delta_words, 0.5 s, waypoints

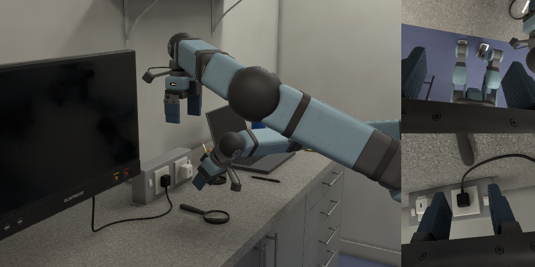R 6 532 1455, -48 80 36, -60 0 -80, 47. L -46 270 1248, 0 100 0, 51 0 86, 94. Camera 648, 0 25 97, 100 1 0

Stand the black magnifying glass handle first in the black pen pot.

R left 11 down 96 away 7 tipaway 0
